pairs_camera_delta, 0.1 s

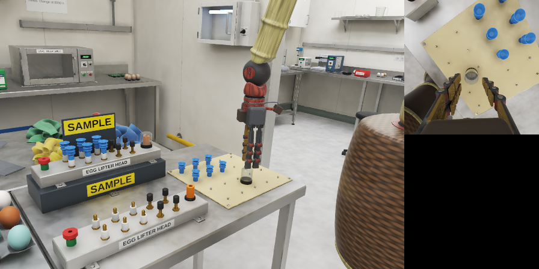R 151 78 1015, -4 95 30, -19 -30 93, 51. Base. Camera 1319, 5 -95 -31

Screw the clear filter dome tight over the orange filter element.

position x=-2 y=+14 z=+5 | base forward=+0 left=+0 turn_left=+0.0
